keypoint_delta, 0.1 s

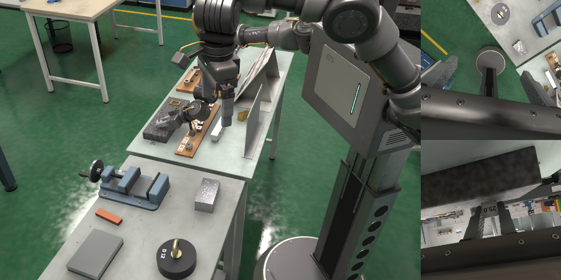R -212 1007 1359, -82 50 27, -31 0 -95, 24. L 16 472 702, 0 100 0, -35 0 94, 110. Base. Camera 1914, 0 63 78, 100 -1 0

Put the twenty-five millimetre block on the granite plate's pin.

R500501500505500516494501484 L499500500 B500500500
